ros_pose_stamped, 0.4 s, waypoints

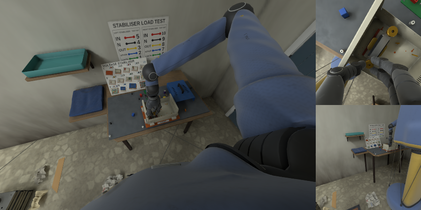R 559 -127 898, 0 0 -100, 49 -87 0, 11, tips 0 -18 177, 15 16 178, -15 15 178. Base. Head -17 53. Camera 128 -28 1582, 58 -18 -80, -30 -96 0
pose: {position: {x: 0.5590, y: -0.1272, z: 0.8983}, orientation: {x: -0.968, y: -0.251, z: 0.002, w: 0.001}}
gripper: {position: 0.0107}
thumb: {thumb_x: 0.0000, thumb_y: -0.0180, thumb_z: 0.1767}
index: {index_x: 0.0152, index_y: 0.0156, index_z: 0.1776}
middle: {middle_x: -0.0152, middle_y: 0.0147, middle_z: 0.1780}
base: {forward: 0.0000, left: 0.0000, turn_left: 0.000}
head: {pan: -0.301, tilt: 0.918}

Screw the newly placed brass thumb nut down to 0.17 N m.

pose: {position: {x: 0.5615, y: -0.1259, z: 0.8983}, orientation: {x: -0.990, y: 0.141, z: 0.001, w: -0.003}}
gripper: {position: 0.0000}
thumb: {thumb_x: 0.0000, thumb_y: 0.0030, thumb_z: 0.1670}
index: {index_x: 0.0152, index_y: 0.0003, index_z: 0.1719}
middle: {middle_x: -0.0152, middle_y: -0.0012, middle_z: 0.1711}
